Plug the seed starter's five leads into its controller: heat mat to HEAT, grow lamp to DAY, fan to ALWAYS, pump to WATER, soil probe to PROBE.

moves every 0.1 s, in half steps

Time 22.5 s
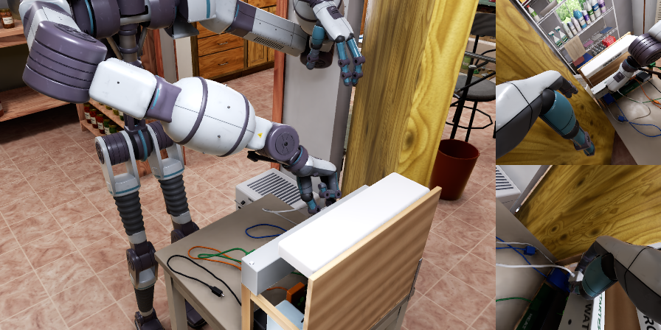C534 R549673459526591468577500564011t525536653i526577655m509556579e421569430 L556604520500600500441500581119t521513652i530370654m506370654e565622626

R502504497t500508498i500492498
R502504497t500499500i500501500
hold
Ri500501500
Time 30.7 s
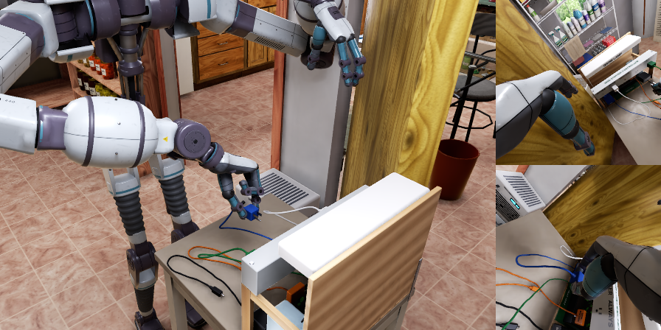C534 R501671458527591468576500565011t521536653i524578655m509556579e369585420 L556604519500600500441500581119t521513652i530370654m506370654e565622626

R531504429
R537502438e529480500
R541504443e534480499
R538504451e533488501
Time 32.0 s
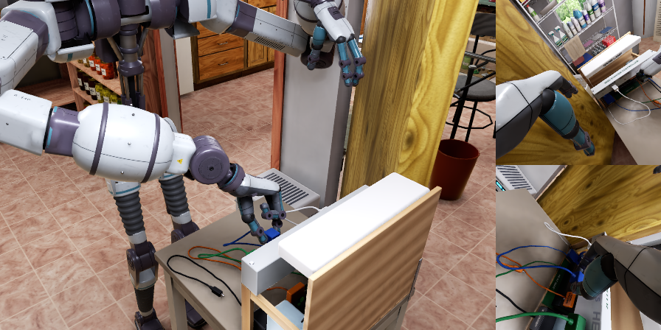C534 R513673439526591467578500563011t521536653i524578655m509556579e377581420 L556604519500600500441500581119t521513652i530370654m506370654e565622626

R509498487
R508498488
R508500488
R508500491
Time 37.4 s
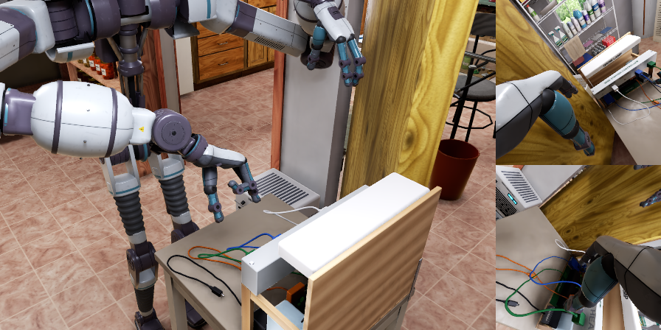C534 R492661452531588465576499565061t521501653i521611656m509554593e355577421 L556604519500600500441500581119t521513652i530370654m506370654e565622626

R403530551499496494500t500511500i500498499
R409548545498494496500t500510497i500494500
R418564539496494495500t501510490i500491496
R433584528497496493500t502511484i501489490
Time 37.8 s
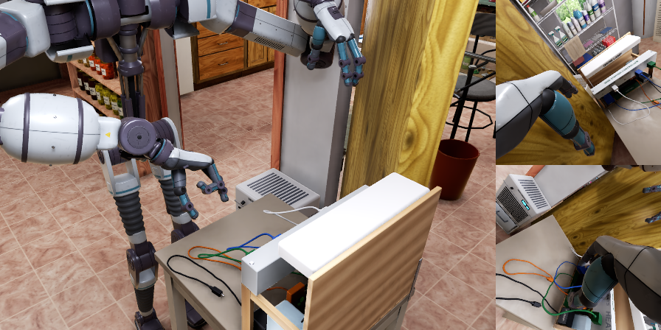C534 R473670462536586464574498568045t522515650i521606654m509554593e336586425 L556604520500600500441500581119t521513652i530370654m506370654e565622626

R447598518497496493500t502509483i502490485
R461606508497494493500t502507489i503491484
R472610503496494495500t501507495i503491490
R481610497496496495500t500506498i502491495
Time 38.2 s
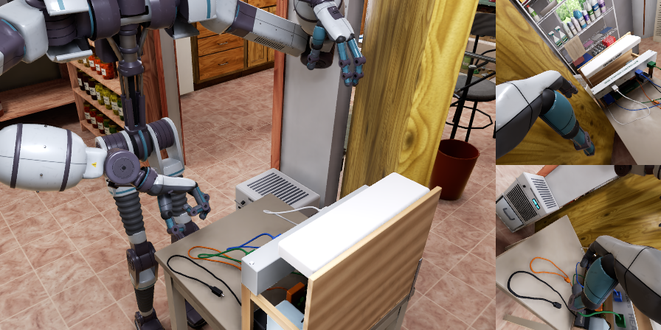C534 R465691464541584463571496570027t524526634i524592636m509554593e328600430 L556604519500600500441500581119t521513652i530370654m506370654e565622626

R488608489497496493500t500506499i501497499
R506598470497496493500t500505500i500496500
R527582448t500497501i500496500
R551554428t500501499i501491498m500500498
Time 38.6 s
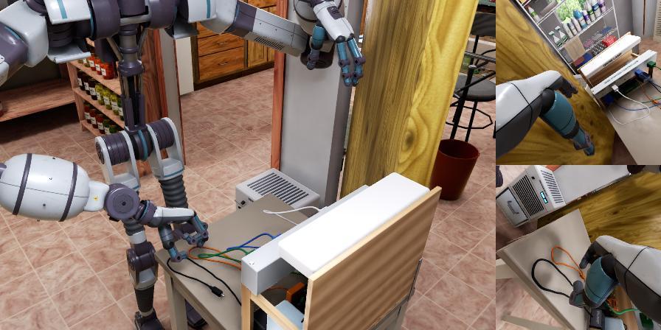C534 R466711458545581463569495572019t524531634i525586635m509554593e331610432 L556604520500600500441500581119t521513652i530370654m506370654e565622626

R563532420498500499500t500499500i500498500m499500500
R564514422i500499500
R555508436t501506499i501496499m500500499
R539504452t500502500i500502500m500500501
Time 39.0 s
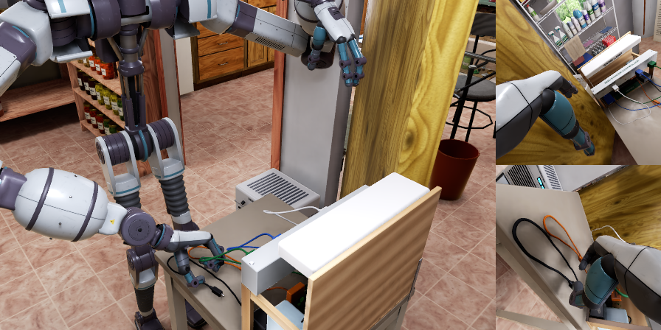C534 R478715443545581463569495572016t524531633i526581635m508554592e346606426 L556604519500600500441500581119t521513652i530370654m506370654e565622626

R526502469
R510502485i499504501
hold
hold
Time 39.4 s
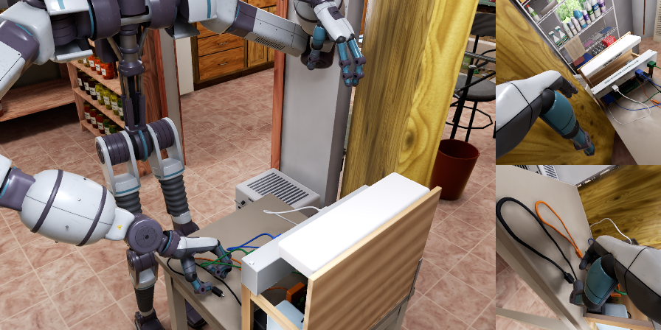C534 R481716438545581462569495572016t524533633i526584635m508554593e351604425 L556604519500600500441500581119t521513652i530370654m506370654e565622626

hold
R500512500t500502500i500499500
R500524500t500505500i501495500
R500534500502498501500
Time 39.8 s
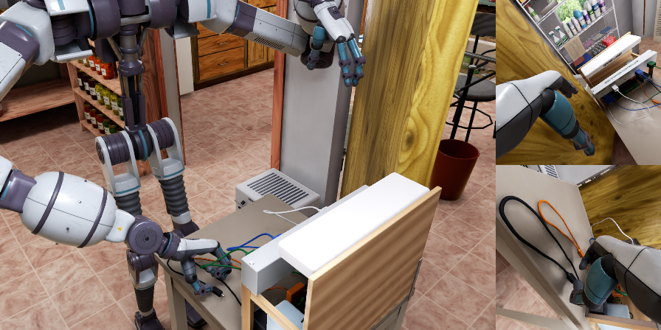C534 R481718439545581462569495572014t524534633i526582635m508554593e352606425 L556604520500600500441500581119t521513652i530370654m506370654e565622626

R499530497i501495500
R499520497i500495500
R500512500t500501500
R502504501t500502500i500495500
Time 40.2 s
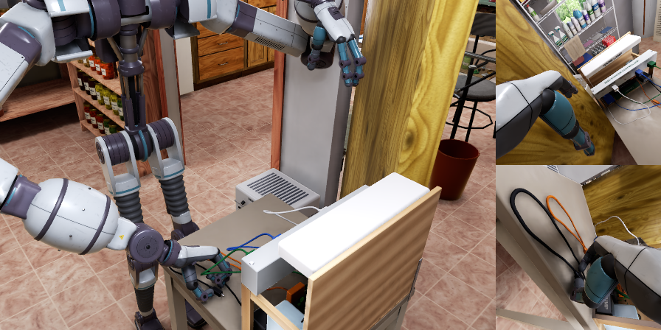C534 R481723438545581463569495573007t524538633i526576635m508554593e354608425 L556604519500600500441500581119t521513652i530370654m506370654e565622626

Rt500502500i501495500
Rt500503500
Rt500504500i500495500
Rt500499500i500495500
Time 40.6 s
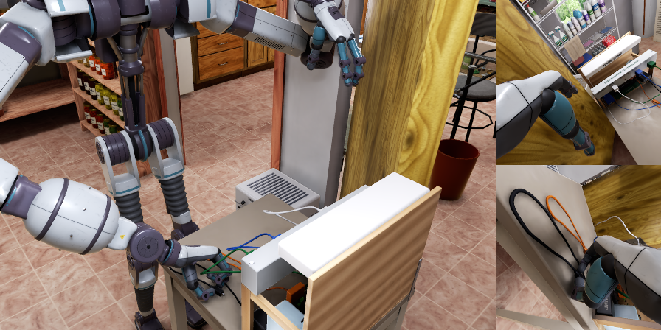C534 R481723438545581463569495573003t524540633i527572635m508554593e354608425 L556604520500600500441500581119t521513652i530370654m506370654e565622626

Rt501505498i501495498m500500498
Rt502513494i502489494m500499496
Rt502519491i503484490
Rt502518492i503484491m500500496
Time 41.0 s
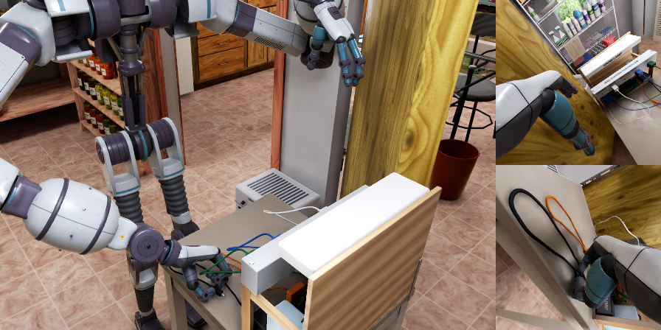C534 R482722438545581463569495573000t524541633i528570635m508554590e354608425 L556604520500600500441500581119t521513652i530370654m506370654e565622626

Rm500500496
Rm500500496
Rt502517492m500500496
hold
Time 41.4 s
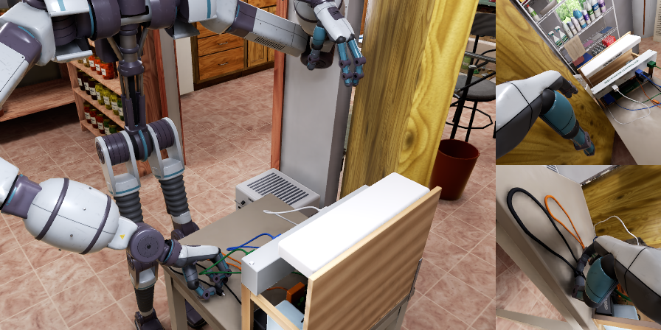C534 R482722438545581463569494572000t524542633i531570635m508554585e354608425 L556604520500600500441500581119t521513652i530370654m506370654e565622626

Rm501500496
hold
R493504503m500500496
R487498513
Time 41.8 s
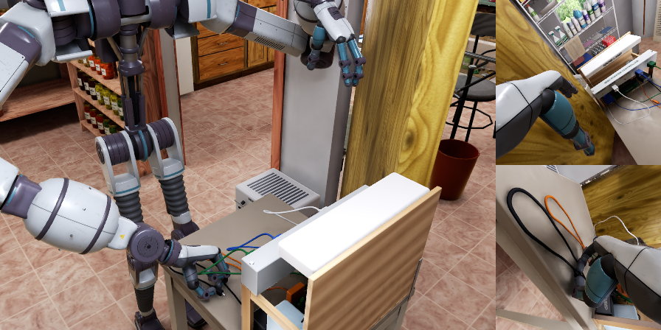C534 R482722438545581463569494572000t524542633i531570635m509554581e354608425 L556604520500600500441500581119t521513652i530370654m506370654e565622626

R476488525497502501500m500501498
R465474542
R454460554498504499500t502515493i499485492m500502499
R448448566501506498500t501511495i498489494m500502498
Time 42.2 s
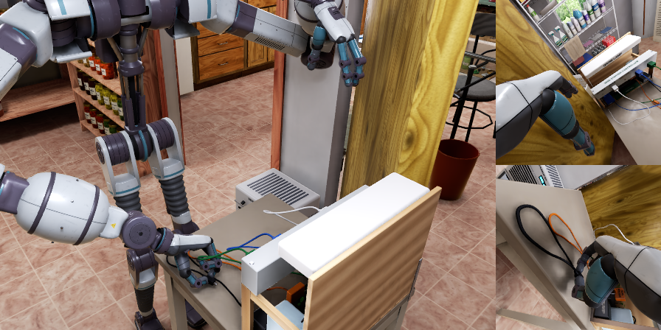C534 R475718446544581462570495571000t524542633i530570636m509555579e342611429 L556604519500600500441500581119t521513652i530370654m506370654e565622626

R450440575500506500500t501509497i499491496e418510529
R474422572500506500500t502509496i502491495
R500410565500506500500t502511495i502489494m500500501
R525404553500506500500t503512494i503487493
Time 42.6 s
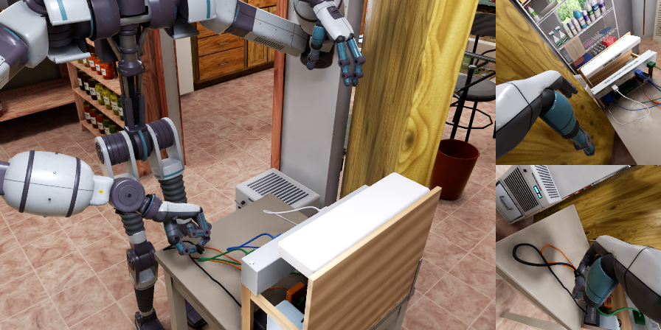C534 R469703460543581460573495568001t523542633i527571636m509557577e330612433 L556604520500600500441500581119t521513652i530370654m506370654e565622626

R543404543500506500500t503513494
R555404537t502512495i502488494
R563408532501506498500t501509496i500492495
R577420522503506499500
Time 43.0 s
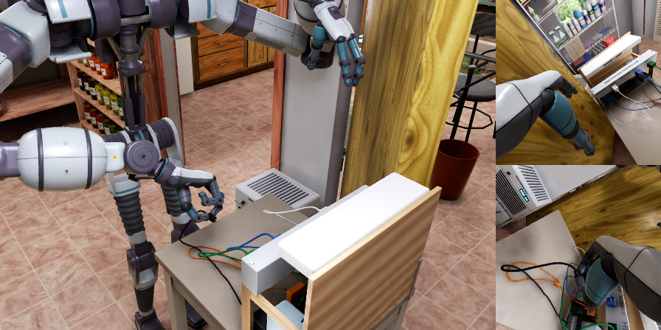C534 R479683468541581458576495565001t523542633i527570636m509556578e337610430 L556604519500600500441500581119t521513652i530370654m506370654e565622626

R593438512502506501500e599496475
R606458496500506500500i502491495e609498477
R613478486498506499500e611504485
R612494476500506500500
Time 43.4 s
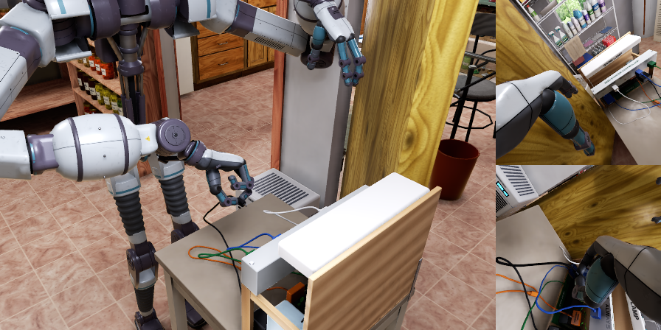C534 R499674468539581457578495562001t523542633i527571636m509556578e358610426 L556604520500600500441500581119t521513652i530370654m506370654e565622626

R609498470500506500500t502511495i502489494
R594504464t502512494i502487493
R579506461499504497500t503514493i503486492
R565508457t503516493i503484491
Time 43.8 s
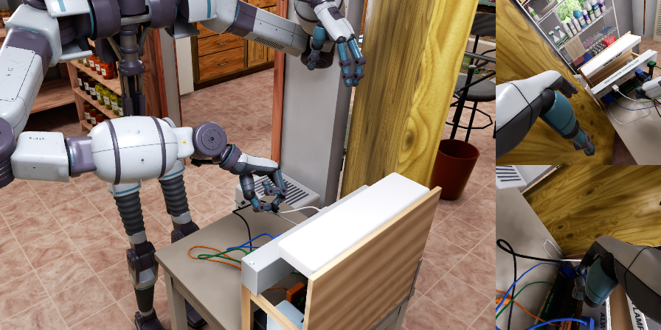C534 R519674461537581456581495559001t523542633i528571636m509556578e376610425 L556604519500600500441500581119t521513652i530370654m506370654e565622626

R556508453t503517492i503483490
R548508450t503518491
R541506453t503517491e532476495
R530506462t503516492i502485491e527480496
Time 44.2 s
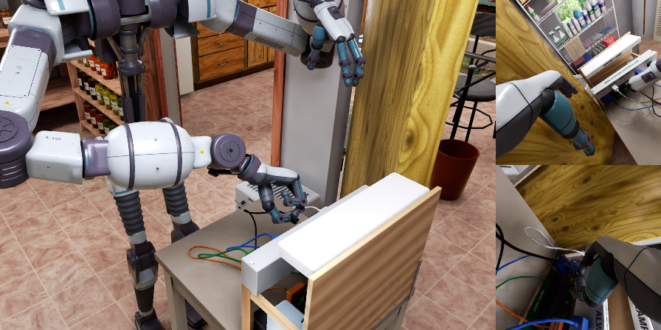C534 R529675452538581455581495559001t523542633i527570636m509556578e384608425 L556604519500600500441500581119t521513652i530370654m506370654e565622626

R519502475t503515493e517488497
R508504488t503513494i503487493e507498500
Rt503509496i502491495m500500499e502500501
hold
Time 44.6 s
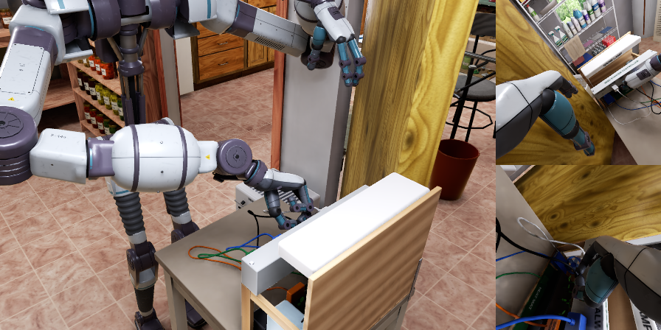C534 R532676448538581455581495559001t524542634i528570636m509556578e386606424 L556604519500600500441500581119t521513652i530370654m506370654e565622626

Rt502509496
Rm500499501
hold
R501498498
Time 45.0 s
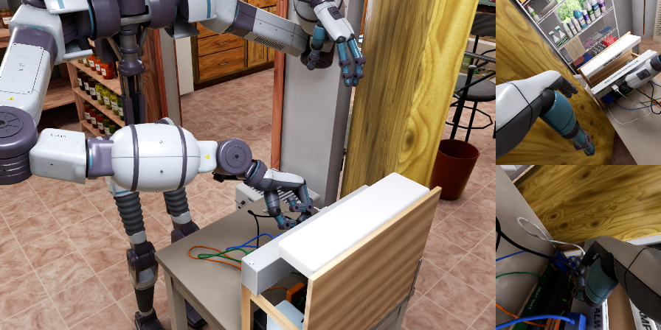C534 R532676448538581455581495559001t524542634i527570636m509556578e386606425 L556604519500600500441500581119t521513652i530370654m506370654e565622626

R504500493
R508500488
R509500487
R509500489
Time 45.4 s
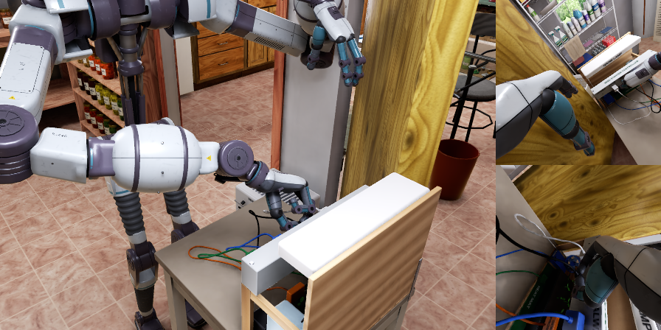C534 R533676447538581455581495559001t524542633i527570636m509556579e387605424 L556604520500600500441500581119t521513652i530370654m506370654e565622626

R508500491
R507500490
Rt502511495i502489494
Rt501513494i502487493
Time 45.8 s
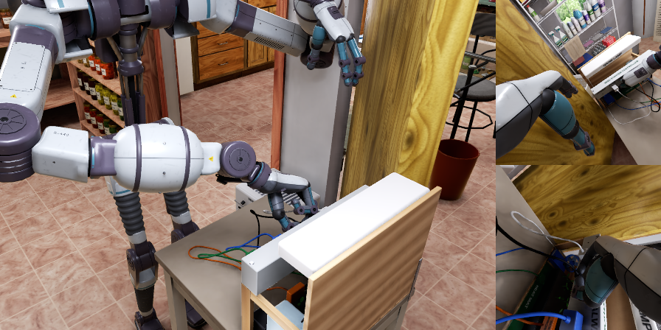C534 R534676446538581455581495559001t524542633i527570636m509556579e388605424 L556604520500600500441500581119t521513652i530370654m506370654e565622626

Rt502515493i503486492
Rt502517492i503484491
Rt502518491i503483489
hold
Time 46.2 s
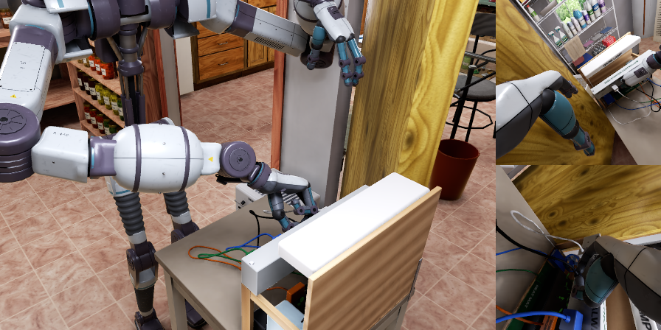C534 R534676446538581455581495559000t524542633i529570636m509556579e388605424 L556604520500600500441500581119t521513652i530370654m506370654e565622626

R503502495i502483490
R507502490
R507502486
R508502484
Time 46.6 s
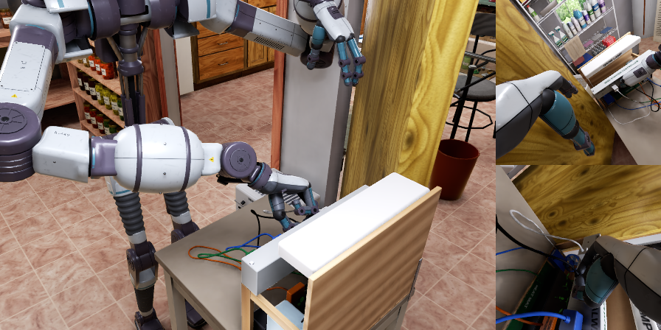C534 R535676445538581455581495559001t524542633i527570636m509556579e388604424 L556604520500600500441500581119t521513652i530370654m506370654e565622626

R507502486
R508502484499500502500
hold
hold
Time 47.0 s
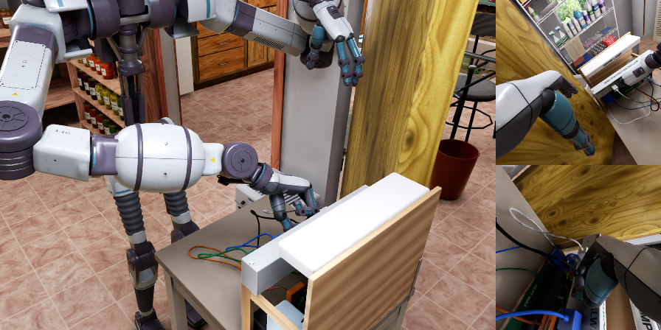C534 R535676445538581455580495559001t525542633i527570636m509556579e389604424 L556604520500600500441500581119t521513652i530370654m506370654e565622626

hold
R509504482
R511504481
hold
hold
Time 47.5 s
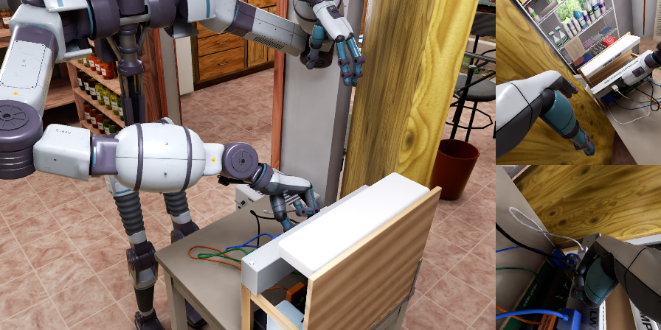C534 R535676444538581455580495559001t526542633i527570636m509556579e389603424 L556604520500600500441500581119t521513652i530370654m506370654e565622626

hold
R507504490t500509496i502491495
R502502497t499500500i500499500
Rt500499500i500501500
Rt500499500
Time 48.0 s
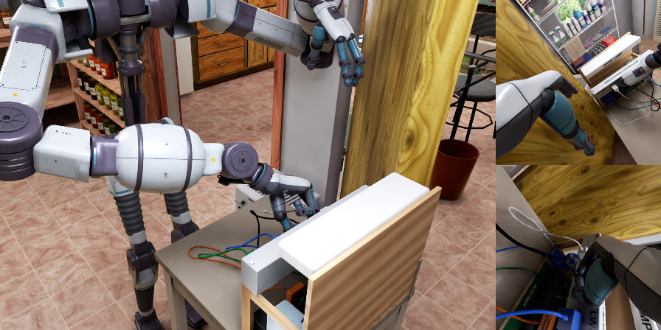C534 R535676444538581455581495559003t525540633i527571636m509556579e389604424 L556604519500600500441500581119t521513652i530370654m506370654e565622626

R501502498t500499500i500501500
R499500502t500499500i500501500
R496486507t500495501i499505500m500500501
R489468512t499491501i498512499m500499506
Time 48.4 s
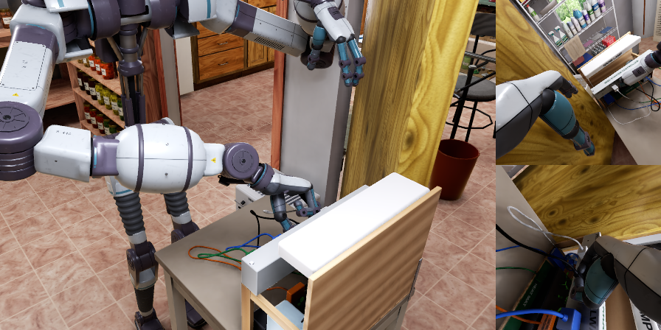C534 R535675444537581455581495559006t525538633i527573636m509556579e389603424 L556604519500600500441500581119t521513652i530370654m506370654e565622626

R476448522i499509499m500498509
R457442536500498500500t499500499i500501499m500498509
R432458548500496500500t500501500i500500499m500500508
R412480559500492500500t500499500i500502500
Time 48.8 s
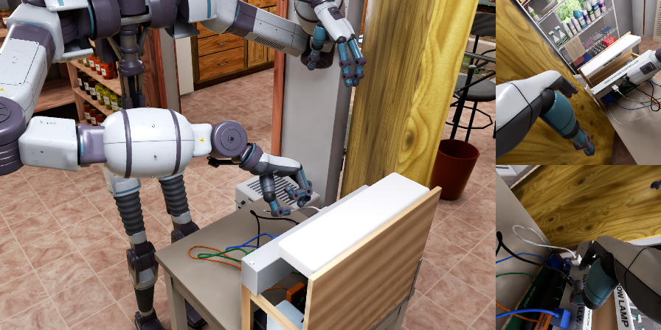C534 R527665451538581455580495560012t524534633i526580635m509553589e381600423 L556604520500600500441500581119t521513652i530370654m506370654e565622626

R401498561502492501500t500498500m500501503
R401500561502492501500m500501502e421504500
R401504561502492501500t500501500e421504503
R402508564500492500500e421506507
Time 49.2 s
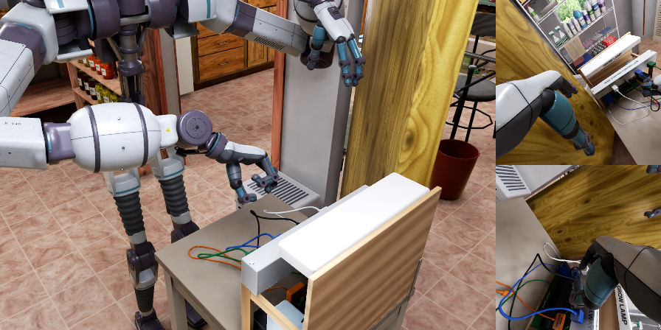C534 R507665464541581458576495564017t524532633i526583635m509555593e365602423 L556604519500600500441500581119t521513652i530370654m506370654e565622626

R402520560500492500500
R406534555502492501500
R414564541501490503500
R431584528501490503500
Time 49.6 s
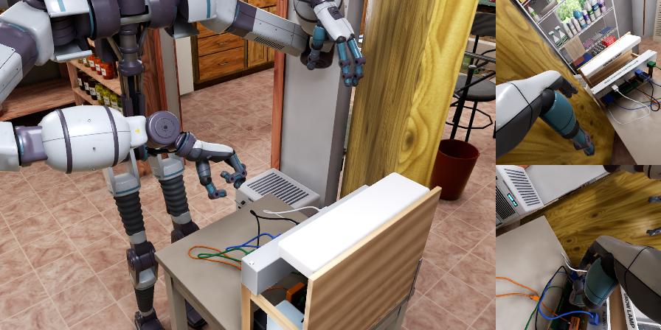C534 R488672475543581460573495569016t524533634i526583635m509555593e349606426 L556604520500600500441500581119t521513652i530370654m506370654e565622626

R451602513502490501500
R467610499500492500500
R478614490500492500500
R486612486500492500500
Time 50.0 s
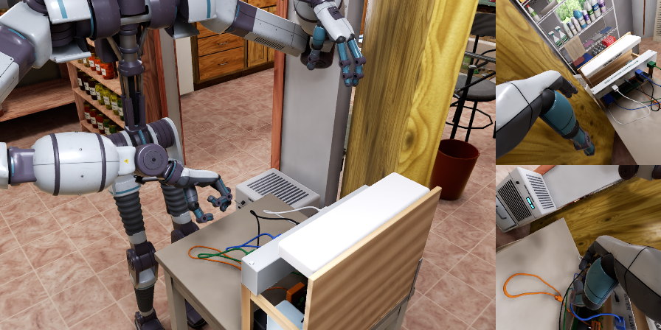C534 R480693476545581463568495573016t524533634i526583635m509555593e342615430 L556604519500600500441500581119t521513652i530370654m506370654e565622626

R503604473500492500500
R521592461500494500500
R543568450500496500500
R555548443
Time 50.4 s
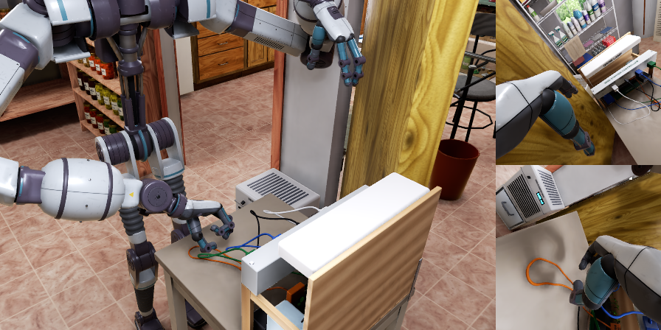C534 R484712469547581465565495576016t524533634i526583635m509555593e348619431 L556604519500600500441500581119t521513652i530370654m506370654e565622626

R562530443
R560518446
R547508459
R531504472
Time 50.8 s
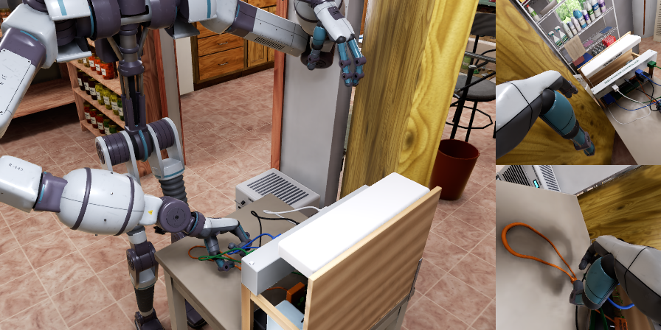C534 R496717458547581465565495576016t524533634i526583635m509555593e362615427 L556604519500600500441500581119t521513652i530370654m506370654e565622626

R513502487
hold
hold
R500500500
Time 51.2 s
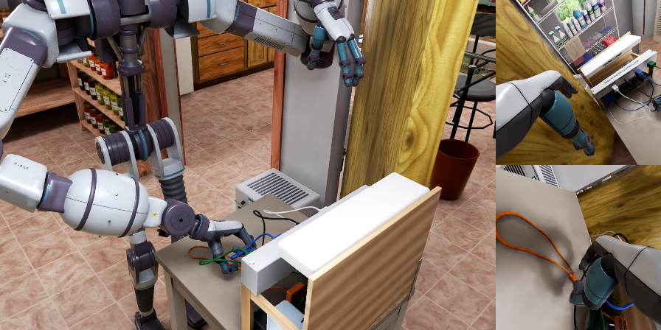C534 R497717456547581465565495576016t524533634i526583635m509555593e364614427 L556604519500600500441500581119t521513652i530370654m506370654e565622626

hold
R504504498t500503500i500496500
R508510496500498500500t500505500i501495500
R510516492i501495500
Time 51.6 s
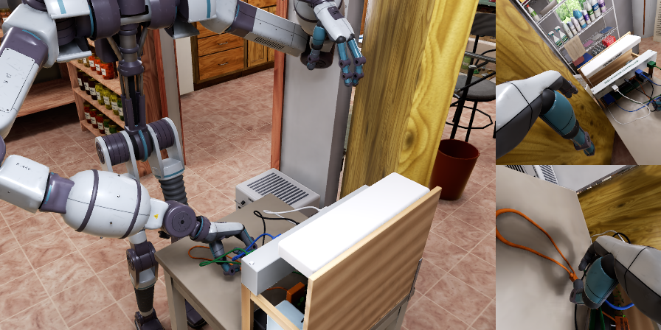C534 R498718456547581465564495577011t524536634i526580635m509555593e365614427 L556604520500600500441500581119t521513652i530370654m506370654e565622626

R511516491
R508518496i500499500
R505518496t500501500
R501516498t500496500i500496500
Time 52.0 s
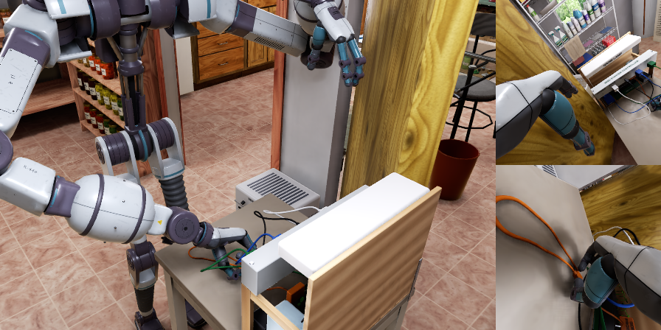C534 R500722454547581465564495577008t524538634i527578635m509555593e368615427 L556604519500600500441500581119t521513652i530370654m506370654e565622626

R501510498i500495500
R500506500
Ri501495500
Ri501495500
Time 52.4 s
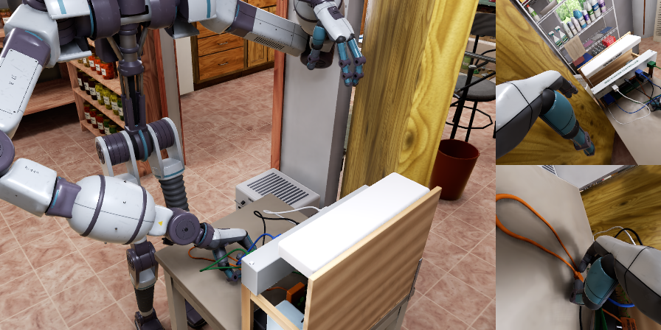C534 R500722455548581466564495577010t524534634i527574636m509555593e369616427 L556604520500600500441500581119t521513652i530370654m506370654e565622626

Rt500501500i500499500
R498506496t500506498i501496498m500499499
Rt500502500i500499500m499500500
Rt500504500i500499500
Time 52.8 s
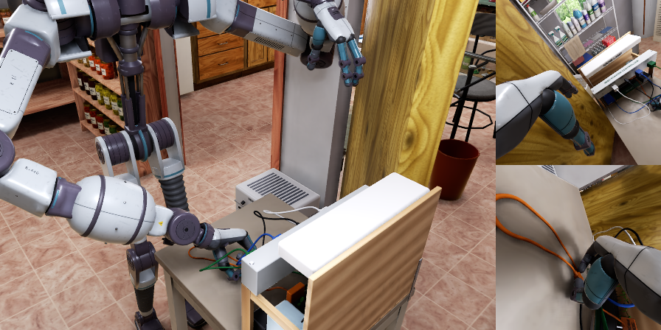C534 R500722455548581466564495577006t524537633i527573635m508554592e369616427 L556604520500600500441500581119t521513652i530370654m506370654e565622626

Rt500505500
hold
Rt500505500
Rt500503499i501496499
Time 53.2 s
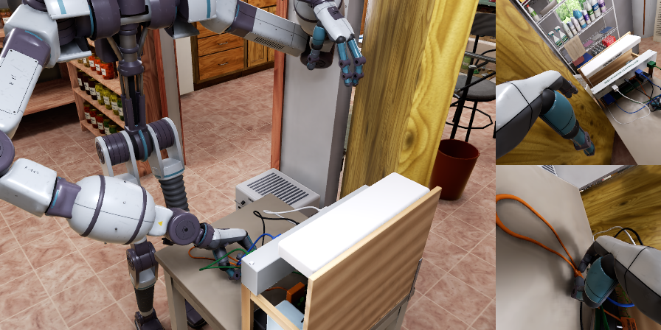C534 R500722455548581466564495577002t524542633i527573635m508555593e369616427 L556604520500600500441500581119t521513652i530370654m506370654e565622626

Rt501509496i502490496m501500496
Rt502515492i503484492
Rt502516492i503483491m500500496
Rm500500496
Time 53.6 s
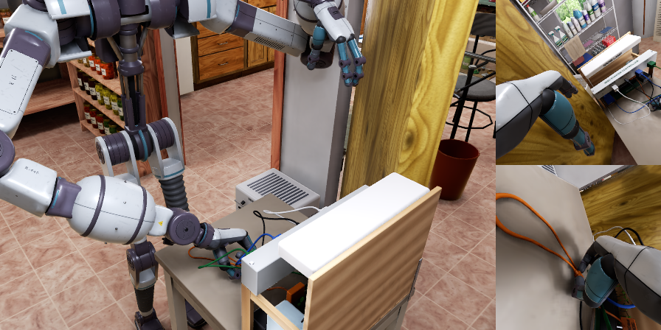C534 R500722455548581466564495577000t524543633i527572635m509555589e369616427 L556604520500600500441500581119t521513652i530370654m506370654e565622626

Rm500500496
Rm500500496
Rt502516492m500500496
hold
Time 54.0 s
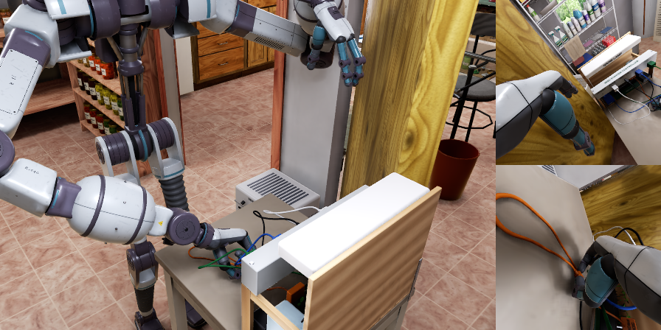C534 R500722455548581466564495577000t524543633i527572635m509555583e369616427 L556604520500600500441500581119t521513652i530370654m506370654e565622626

Rm500500496
hold
R497500498m500501497
R494492498
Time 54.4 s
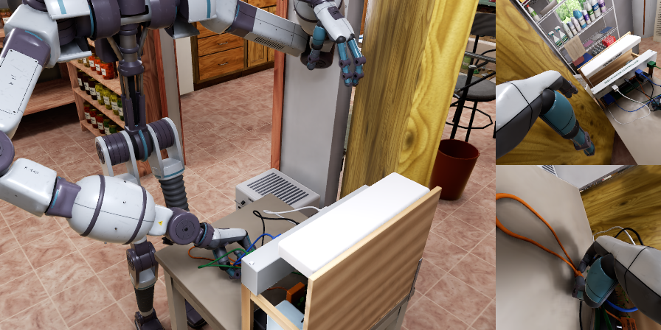C534 R500722455547581466564495577000t523543633i527572635m509555580e369616427 L556604520500600500441500581119t521513652i530370654m506370654e565622626

R488484504
R479478513
R475482519
R480488515
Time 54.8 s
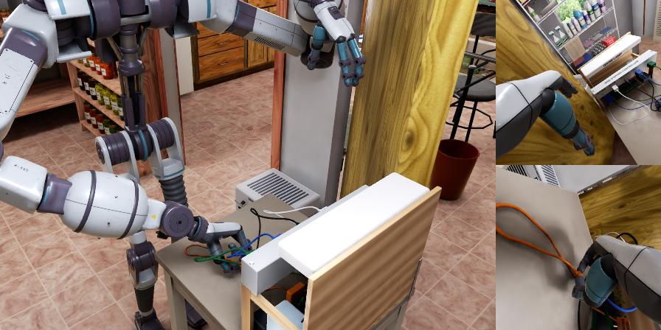C534 R496718457547581465564495577001t523543633i527572635m509556579e364615427 L556604520500600500441500581119t521513652i530370654m506370654e565622626

R489494509
R495498504
hold
R500500500
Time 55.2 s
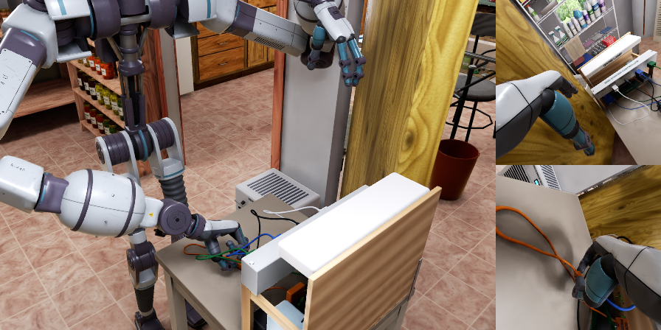C534 R495718458547581465564495577001t523543633i527572635m509556579e362616427 L556604519500600500441500581119t521513652i530370654m506370654e565622626

hold
hold
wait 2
R492496512
R485490526
